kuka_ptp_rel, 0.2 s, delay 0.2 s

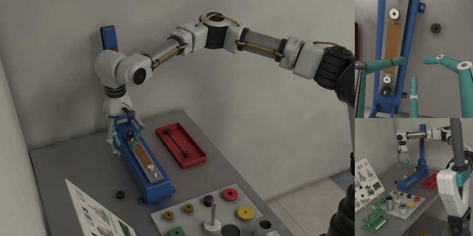R joints 111 53 -105 82 99 -89 47, 666 -405 121, -1 0 -100, 95 -32 0, 40, tips 0 -27 199, 22 13 199, -23 13 200. Torso joints 271. Base. Camera 916 564 918, -34 -75 -57, -91 42 -1

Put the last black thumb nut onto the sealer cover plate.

PTP_REL {A1 -2.41, A2 -2.74, A3 0.00, A4 -1.56, A5 -0.81, A6 2.48, A7 -20.27}
GRIP(39.9)
